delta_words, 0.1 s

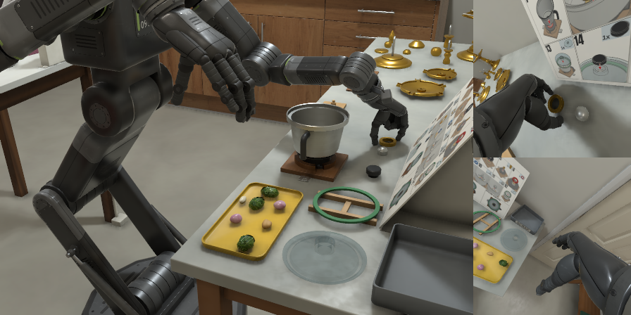R -44 265 693, 0 100 0, 90 0 -44, 96, tips 15 -12 123, 21 106 124, 4 106 125, -13 107 122, -28 104 102. L 378 570 1202, -2 100 7, -95 1 -32, 36, tips 15 -11 124, 15 -80 125, 6 -44 74, -10 -40 66, -22 -39 59. Base. Camera 584, -1 46 89, 100 3 0

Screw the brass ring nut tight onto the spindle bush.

R right 0 tipaway 0 L right 1 down 1 away 1 tipaway 0 open 3t500501500i500497500m500500501r500500500l500500500 B500500500
